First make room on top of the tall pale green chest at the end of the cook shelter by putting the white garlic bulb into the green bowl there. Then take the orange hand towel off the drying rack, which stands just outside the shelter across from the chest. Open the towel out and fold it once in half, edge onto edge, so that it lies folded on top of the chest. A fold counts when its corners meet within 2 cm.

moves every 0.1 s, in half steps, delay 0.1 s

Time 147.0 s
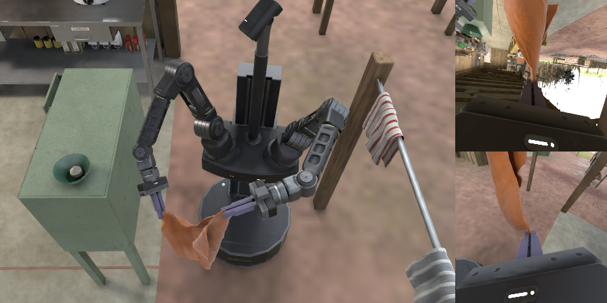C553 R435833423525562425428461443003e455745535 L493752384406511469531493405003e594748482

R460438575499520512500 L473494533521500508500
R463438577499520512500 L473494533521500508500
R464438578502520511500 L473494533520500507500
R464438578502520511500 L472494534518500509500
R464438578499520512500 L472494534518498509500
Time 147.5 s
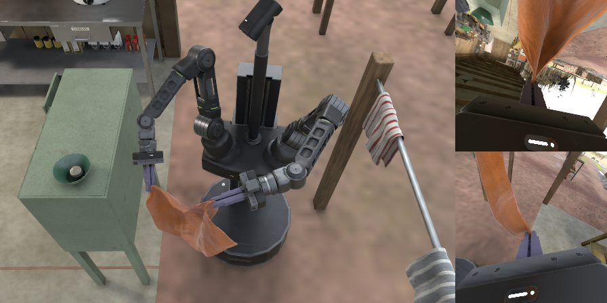C553 R423816444503563422423452458003e476746555 L486750392405511470531514406003e594747485

R464438578499520512500 L471494533520498507500
R462438579499520512500 L471494533520500507500
R462436579500522510500 L472494531520500507500
R463436580502522511500e565516496 L471494533520500507500
R463436580500520513500e556514492 L471494533520500507500
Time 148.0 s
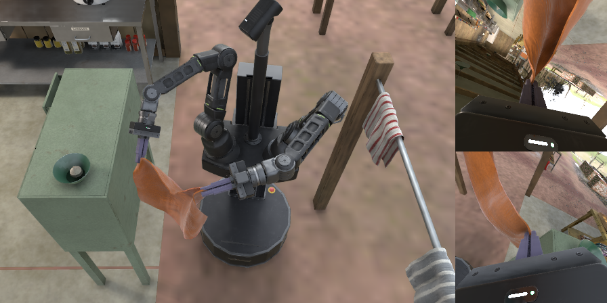C553 R413799466480561423422443475003e498752563 L477749401405509471530534411003e593745488

R462436579499520512500e544512491 L472494531520500507500
R460436580499520512500e537510490 L472494531520500507500
R463436580499520512500 L472496531520498507500
R463438580499522512500 L471496533520498507500
R463438580500522513500 L468494533520500507500
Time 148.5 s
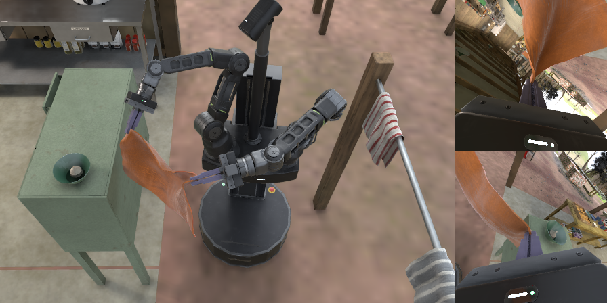C553 R402781488459557429425434490003e510755560 L469748410404508472528552419003e592745490

R465444584502520511500e515498484 L463496537518500509500
R467452585503520510500 L457498541518500509500
R470460587504522508500e505502496 L450498548518500506500
R473466590505522506500e502504507 L443500550514500505500
R475472594506522505500e501500498 L434500558514500505500
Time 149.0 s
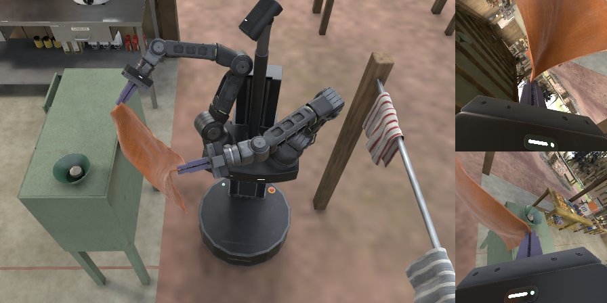C553 R393767512441554440431427502003e513756558 L457747421404506474524568430003e590744491

R478480593510522503500 L430502560514500505500
R481486590512522501500 L429502559512500504500
R482490589509522502500 L429502559511500506500e459500492
R483490590509522502500 L428502561511500506500e446494512
R484488592510522503500 L425502561512500504500
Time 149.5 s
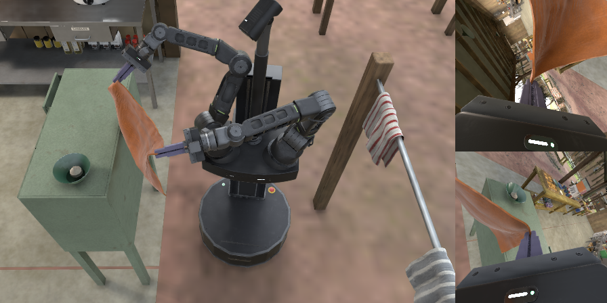C553 R386762538429557458434425510003e512755556 L437748438403505474520576439003e581744488

R483488594512522501500 L424502563512500504500
R483490597512522501500 L425502564512498504500
R483488597510522503500e481486486 L424498566512498504500
R485486598510522503500 L423498567511500506500
R486486596512524501500 L422502564512500507500e422514562
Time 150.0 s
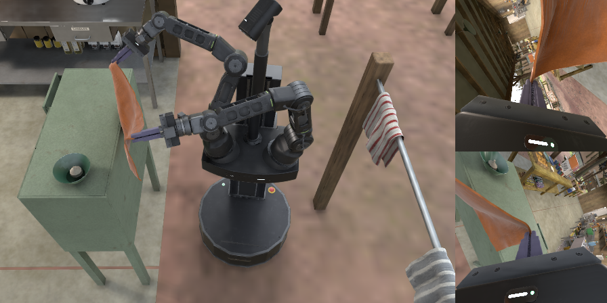C553 R381759565422559479438423515003e508751553 L415749456403505475518583447003e561743499

R484488595512524501500 L422502564514500505500e422522562
R485488598510524503500 L423502567512500504500
R486486596510522503500 L424502566511500506500
R489486589510520503500 L429502559511500506500
R488488580510520503500 L436502552511500506500
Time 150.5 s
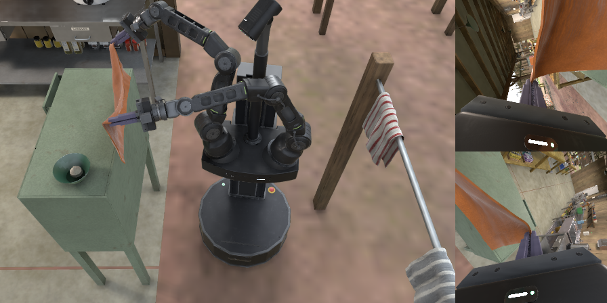C553 R376756592419559502442421520003e500748553 L392751474403504476515589457003e540750513

R492488568509518502500 L447502545509500504500
R494490552506514502500 L457500535508500503500
R497492538504510501500 L469500525506500502500e468526493
R499494524504508501500 L482500514503500502500
R500496513 L494498505
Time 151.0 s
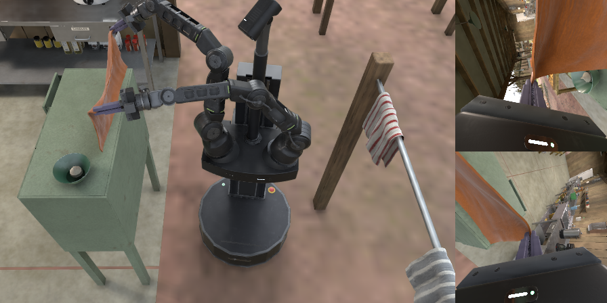C553 R373754610420558517446419522003e492747554 L378751487403504476513592464003e527759515

hold
hold
L502498497
hold
hold
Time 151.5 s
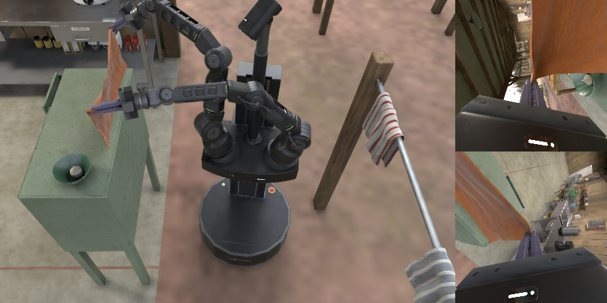C553 R373754612421558519446419522003e491746554 L376751488403503476512592464003e526761515

hold
R502496497
R505496494 L504500495
hold
L504498495
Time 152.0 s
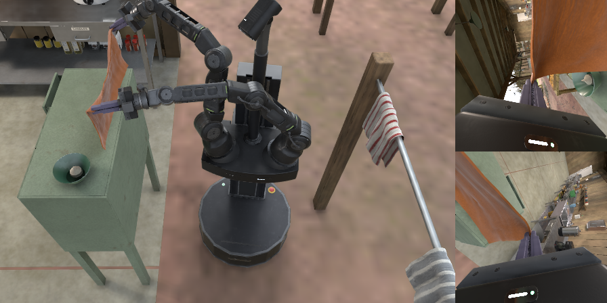C553 R373754612421558519446419522003e491746553 L376752488403503476512592464003e526761515

hold
hold
hold
hold
hold
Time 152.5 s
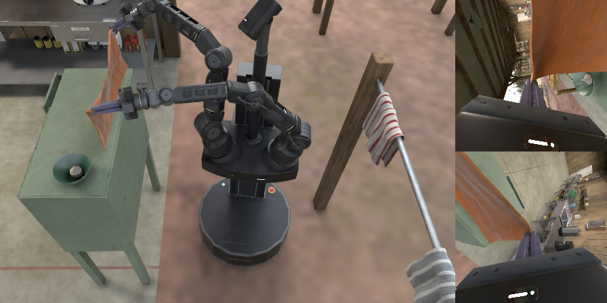C553 R373754612421558519446419522003e492746553 L376751487403503476512592464003e526761515

hold
hold
hold
hold
hold
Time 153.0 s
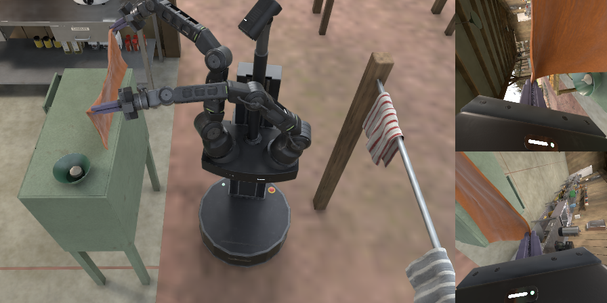C553 R373754612421558519446419522003e492746553 L376751487403503476512592464003e526761515

hold
hold
hold
hold
hold
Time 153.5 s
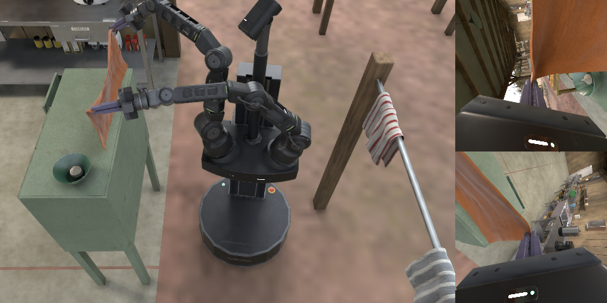C553 R373754612421558519446419522003e492746553 L376751487403503476512592464003e526761515

hold
hold
hold
hold
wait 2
Le500500483
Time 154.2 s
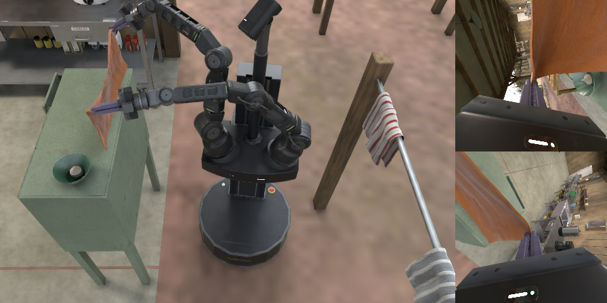C553 R373754612421558519446419522003e492746553 L376751487403503476512592464003e526761515

hold
R502498497 L504496495502500501500e501498478
Le502498474
Le499500474
Le499502474
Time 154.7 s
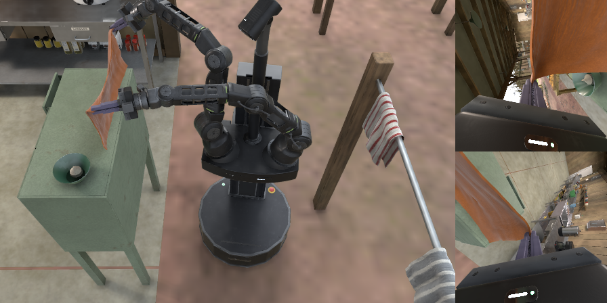C553 R373754612421558519446419522003e492746553 L376751487403503476512593464003e527760510

Le499504472
Le498506469
Le497508468
Le495510466
L503500500e495512466
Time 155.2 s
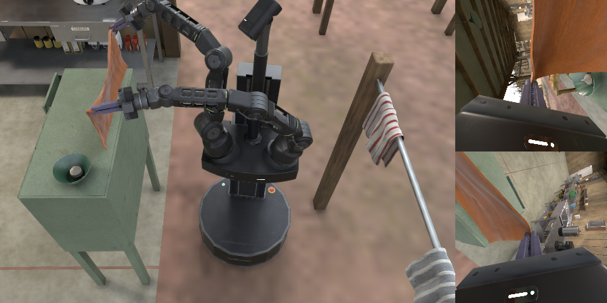C553 R373754612421558519446419522003e492746553 L376751487403503476512593464003e527761502

Le493514465
Le492516467
Le489518467
Le489522467
Le487524470
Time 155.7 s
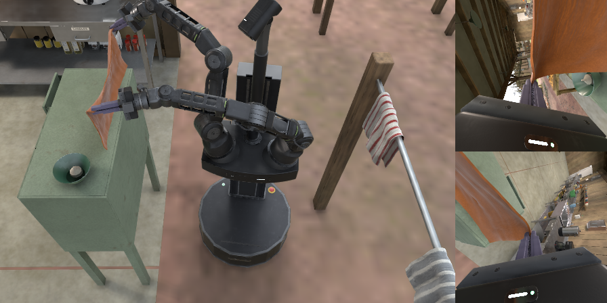C553 R373754612421558519446419522003e492746553 L376752487403503476512593464003e525764493

Le486528472
Le485530474
Le483532475
Le482534477
R501504498 L502506497e486528482
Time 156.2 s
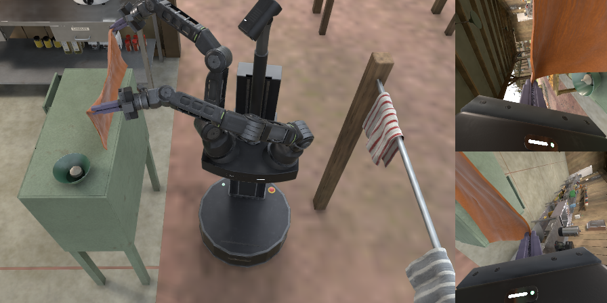C553 R373754612421558519446419522003e492747553 L377752487403503476512593464003e522772485

R502518497 L501520498501500498500e492518487
R501532498 L500534500502500497500
R497540498 L497548500504500495500
R485550496499502502500e501500496 L484556498503500492500
R467558498e486498499 L464562498503500490500
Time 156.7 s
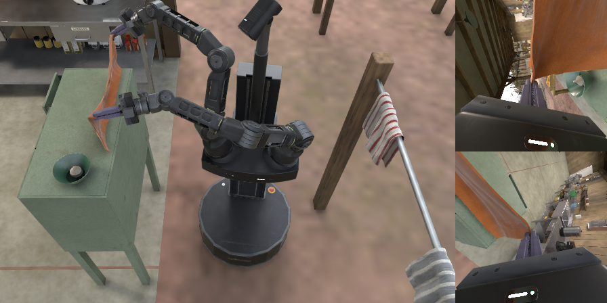C553 R372762611420557519446419522003e494747553 L375761487403507476515593466003e520777480

R450564498e471500509 L448566499502504497500
R441564499e463500513 L443564500500508510500
R444560498e458500513 L444558498497510520500
R445558497e455502514 L446556500497512525500
R445556497e450504513 L450552503497512525500
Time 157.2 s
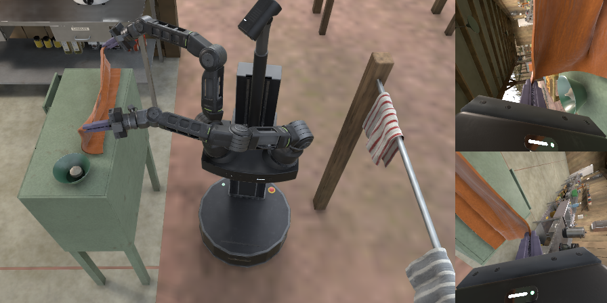C553 R357780611421558519447419523003e486747556 L360778487402501482507593464003e511789486

R445552497e449504512 L459540505496510522500
R447550498e447506511 L472536501496508515500
R441550496 L487534498
R445548494 L501526496501500498500
R469542495 L512520497502496491500e509500462
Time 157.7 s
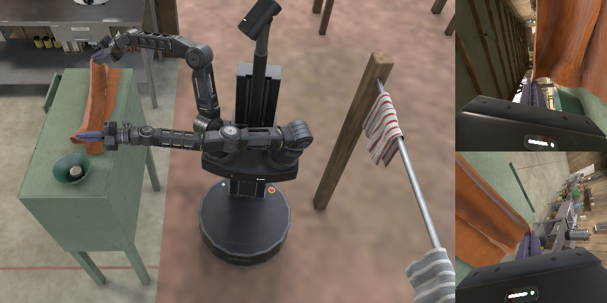C553 R340796610421558519447419523003e472749559 L351790488401488489493592462003e503807499

R502532497 L522524497502494484500
R540522500 L531532498505492476500
R563518502 L537542497505490469500
R570516502 L538546499505490466500
R564516500 L537544500505490466500
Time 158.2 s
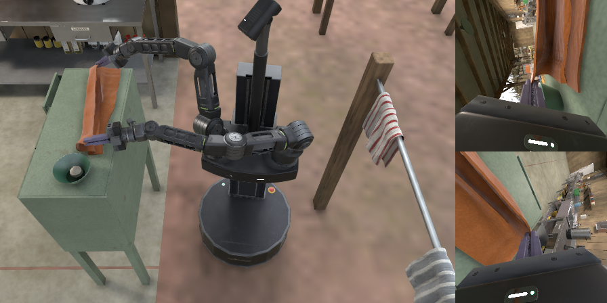C553 R347804610420557520447418523003e475749561 L357799487402509482515593466003e507802486

R554514500 L532536501506492472500
R540510500 L524524501505494479500
R522504501 L513512500
hold
R501498498
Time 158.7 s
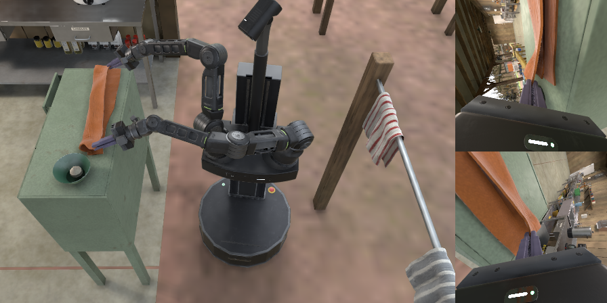C553 R357807611420557520447418523003e486750562 L363806487407527477533590470003e509798484

L504498498500500497500
hold
hold
L503498500
R503494500 L503494500
R504484498 L506484499500500503500
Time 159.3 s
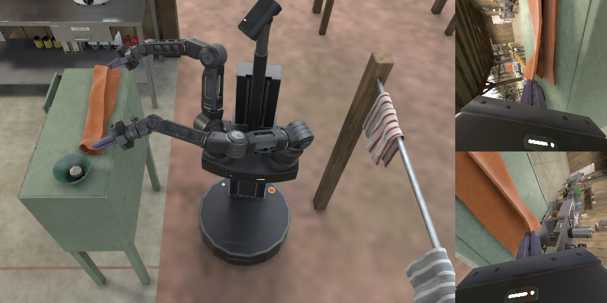C553 R357807611420557520447418523003e486750562 L363806487407528477534589470003e509798484

R506468499 L508468499
R510446500 L511448498499500504500
R512428501 L514430498498498506500
R513414500500498500500e503490480 L517414497498498506500
R516406499 L520406500497500508500
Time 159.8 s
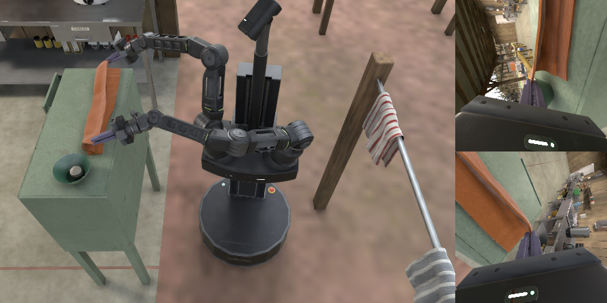C553 R359796611421557520447418523003e488748559 L365795487406524476531590470003e510793484

R523410499 L526410499497500510500
R528416499 L530416497497500510500
R533422499502500501500 L534422498497500510500
R536428499 L538428499499500512500
R538432499 L538432499498500513500
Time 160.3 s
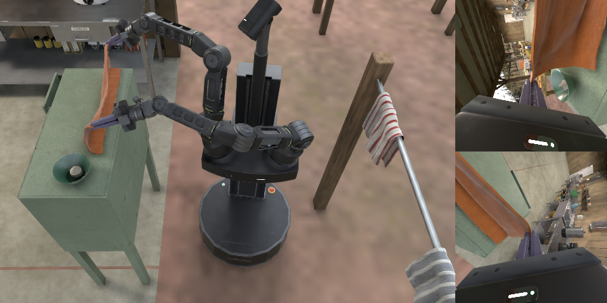C553 R365772611421557520446418522003e490746554 L371771487404516476523592467003e515784482

R537436500 L537434497496500512500
R533442499 L533442499497500510500
R527452500 L528452499498500509500
R518466499 L520466500497500508500
R511478498 L513478500
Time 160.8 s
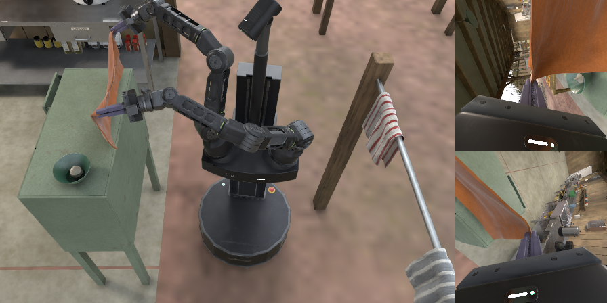C553 R374756611421557520446418522003e493746552 L380755487403506475514593465003e522777477

R506490499 L507490500500500503500
L504496498
hold
hold
hold
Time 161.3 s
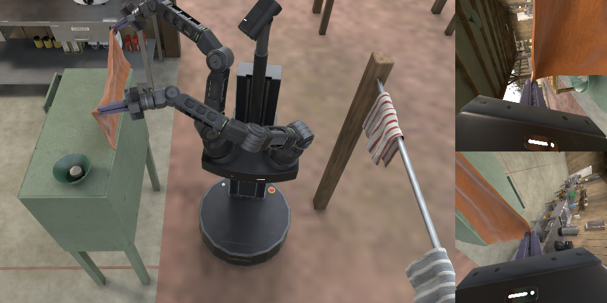C553 R375753611421557520446418521003e493746552 L382752487403503475512593465003e523776476

hold
hold
hold
hold
hold
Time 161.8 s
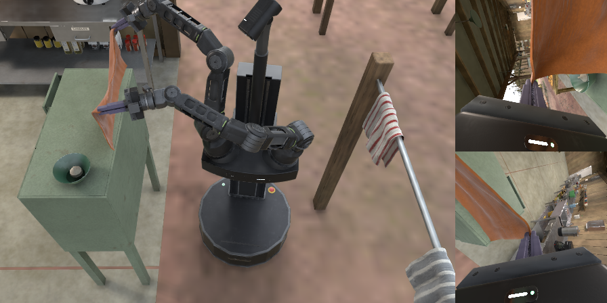C553 R375753611420557520446418522003e493746552 L382752487403504475512593465003e523776476

hold
hold
hold
hold
hold
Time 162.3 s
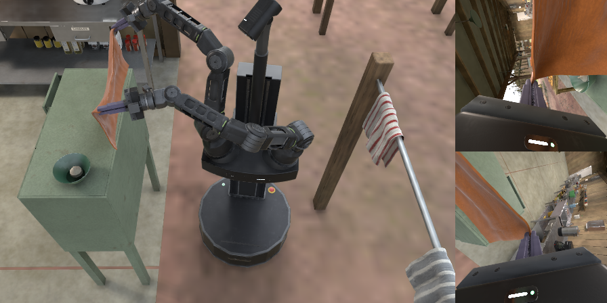C553 R375753611420557520446418522003e493746552 L382752487403504475512593465003e523776476

hold
hold
hold
hold
hold
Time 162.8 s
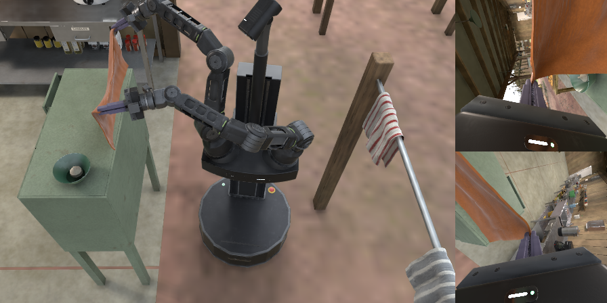C553 R375753611420557520446418522003e493746552 L382752487403504475512593465003e523776476

hold
hold
hold
hold
hold
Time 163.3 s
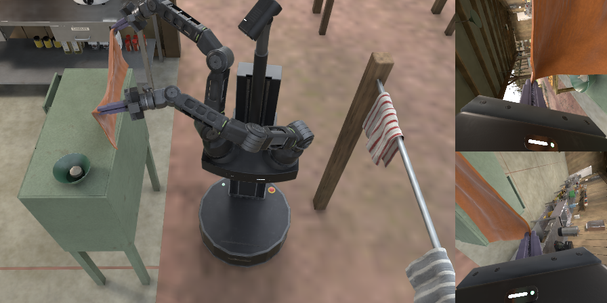C553 R375753611420557520446418522003e493746552 L382752487403504475512593465003e523776476

hold
hold
R501510498 L498510499
R498524499 L494524498500502500500
R491536498499502502500e502498497 L487538498501502496500
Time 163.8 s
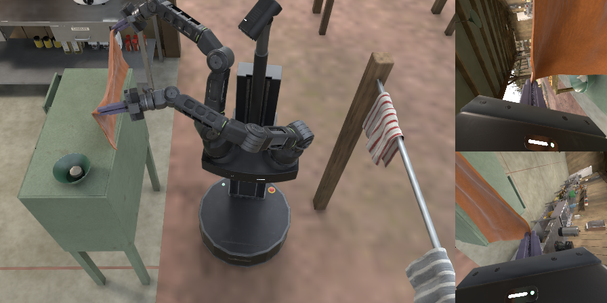C553 R375755611420557519446418521003e493746552 L381754487403504475512593465003e523777476

R483548500e497498498 L477550498500502493500
R466554499e484500505 L458556499502500491500
R447554498e468498509 L444556501503502492500
R438556499 L439554502500506503500
R440554498 L440554498496508515500
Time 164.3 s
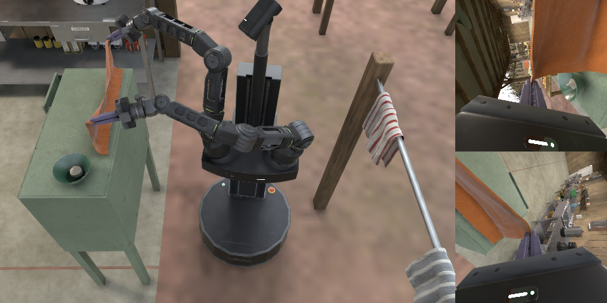C553 R364770611421558519447419522003e490746553 L370768487403510478518592466003e516783481

R441552499 L441552496497510525500
R441554499 L444550498496512529500
R447552498 L453550503495512524500
R455550497 L462544504496510519500
R471548499 L478550499500506507500
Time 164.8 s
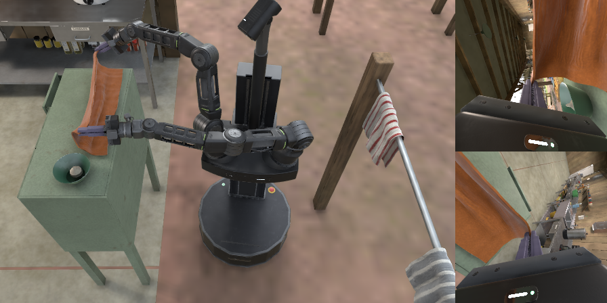C553 R348785611421557520447418522003e478747557 L354783487401490487495592462003e506800490

R487546498 L498558496500500493500
R508538496 L518538496503494482500
R528532499 L532532497506490472500e519464454
R540528500 L538538499506490465500e519458467
R540528500 L540538500505490464500e517458483
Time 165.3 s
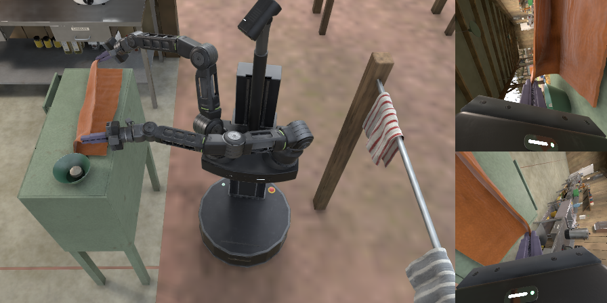C553 R348797611420557520447418522003e477748559 L355795487401504484509593464003e506803488

R543530499 L543536499504490471500
R548532499 L546538499504492478500
R547528497 L541532498504496485500
R536522499 L532522497503498490500
R520512500498500499500 L518512499502498494500
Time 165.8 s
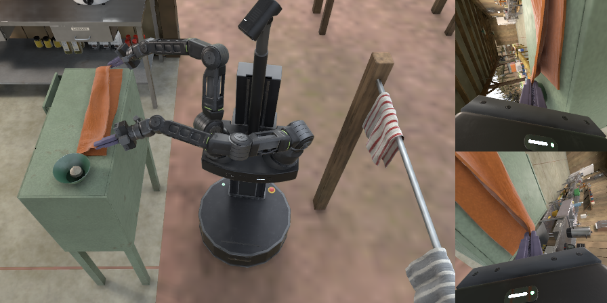C553 R360806611420557520447418522003e488749561 L366805487406525478531590469003e511795480

R508504499 L507504500
hold
L503498500501500498500
L504498498
hold
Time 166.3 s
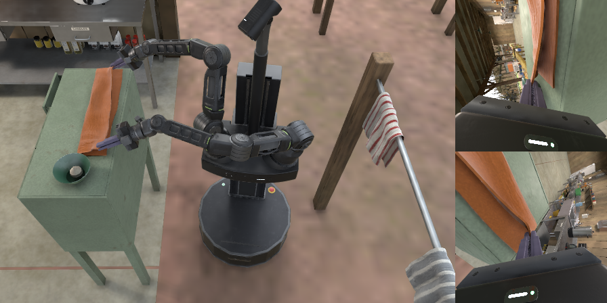C553 R361807611421558520446419523003e490750561 L367806487406527477533589470003e512795478

hold
R504502501500500503500 L504504501
R509508504502500504500 L507512500500498500500
R514514508501500506500 L512520501
R517518510502500507500 L514522505
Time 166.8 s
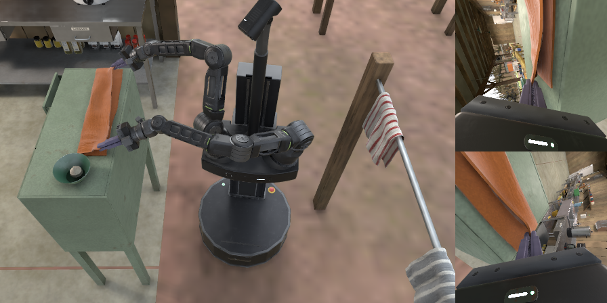C553 R362808612420556520448417522003e491750562 L368808487407527477533589470003e513795478

R516516509502500507500 L514520505
R511512506 L509514502
L506508499
R503500500
hold
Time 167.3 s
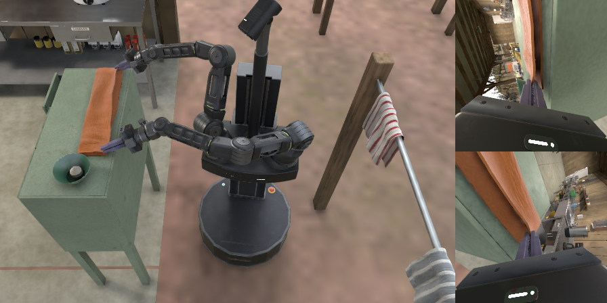C553 R365812613418553520451416521003e495753566 L370812488407527477533589470003e514796475

hold
R503496500500500503500
hold
hold
R502498497500500500511 L503498500500500500511
hold
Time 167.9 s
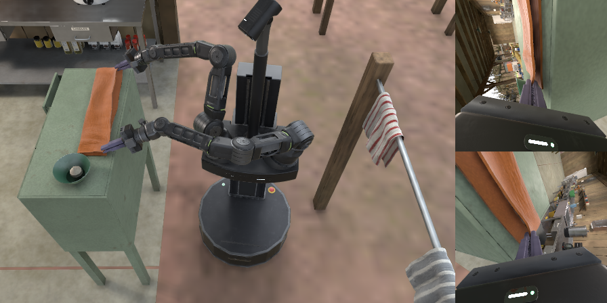C553 R365812614417552520451415521003e496753566 L370812488407527477533589470003e514796475

R503498500
L501498498
R503496500
hold
hold
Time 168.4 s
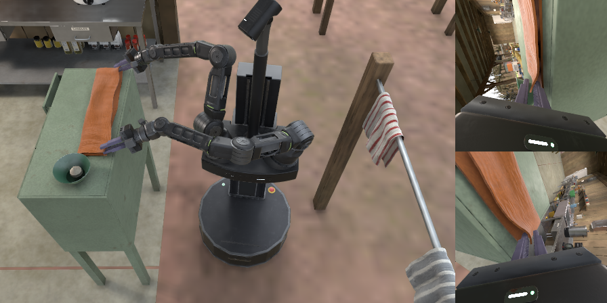C553 R365812614417553520451415521014e496753566 L370812488407527477533589470014e514796475

L503498500
R501496498 L503496500
R501494498 L503494500
R503494500
R506492499 L506494499
R511490496 L513492500
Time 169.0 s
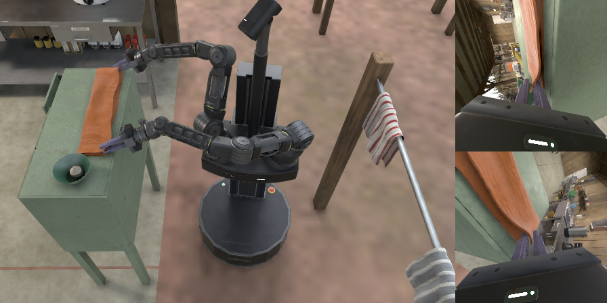C553 R365811614417553520451415521014e496753565 L370812488407527477534589470014e514796475

R519486494 L523492502
R529480491 L532490507
R534474491 L537482507
R537464490500500500526e527494473 L541474508500500500526
R540450490e529492467 L544464508
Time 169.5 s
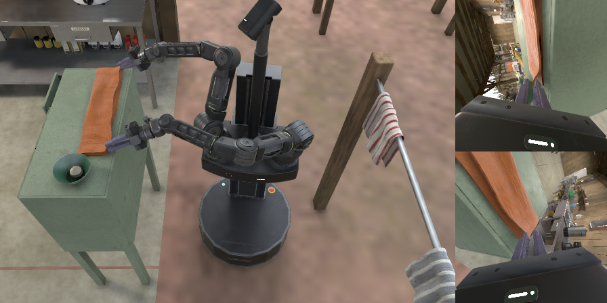C553 R370807612417552520451415521014e501753562 L377809490407527477533589470014e518793471

R541436488e531496465 L546450509
R543428489e532498467 L549440511
R543426489e529500467 L549438511
R537434490e523500475 L542446511
R529450491e516500482 L531460505
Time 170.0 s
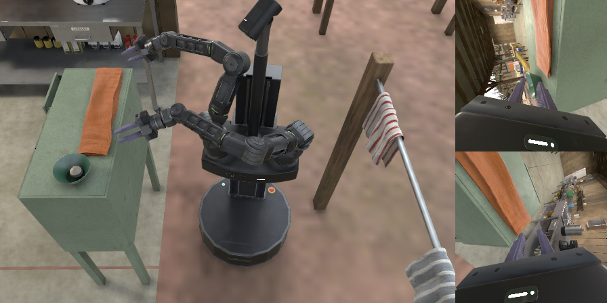C553 R382790609417553521451415521035e510752552 L389795493407527477533589470034e526783466

R518470496 L519476504
hold
L503498500
hold
hold
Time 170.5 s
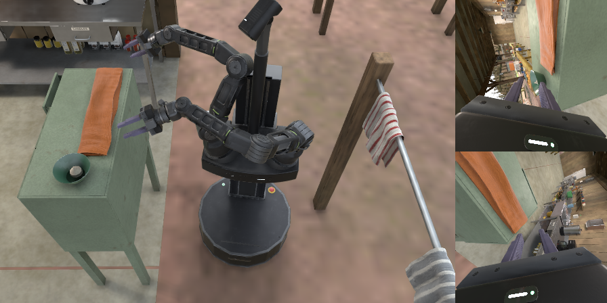C553 R385783608418553520451415521040e513752549 L393789494407527477534589470040e529780466

hold
R503498500
hold
hold
R503498500
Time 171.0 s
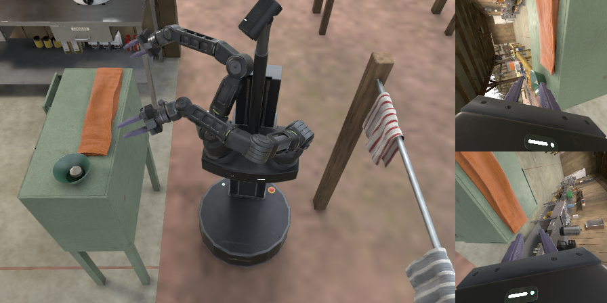C553 R385783608417553520451415521040e513752549 L394789494407527477534589470040e529780466

hold
hold
hold
hold
hold
